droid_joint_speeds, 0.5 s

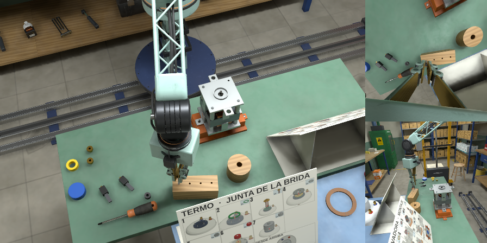R joints 15 63 59 0 58 19, 1020 -266 143, 0 0 -100, 56 83 0, 7. Torso joints 235. Base. Camera 1534 -377 1286, -52 14 -85, 30 95 -3

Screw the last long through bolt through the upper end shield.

[0.00, -0.11, -0.04, 0.00, 0.15, -0.02, 1.00, 0.000, 0.000, 0.000, 0.000]
